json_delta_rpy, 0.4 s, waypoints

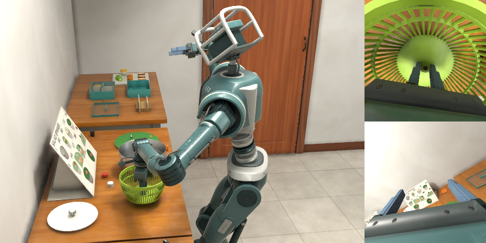R 358 -394 484, 93 35 -10, 29 -88 -39, 110. L 360 237 44, -1 0 -100, 1 -100 0, 23. Base. Camera -59 1721 1007, 16 -91 -39, -99 -17 0

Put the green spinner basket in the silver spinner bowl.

{"right": {"position": {"x": -0.1, "y": -0.1, "z": 0.0}}, "left": {"position": {"x": 8.4, "y": -28.7, "z": 113.5}, "rotation": {"roll": 0.1, "pitch": 0.0, "yaw": -9.6}, "grip": 0.00}, "base": {"forward": -0.1, "left": 0.0, "turn_left": 0.0}}
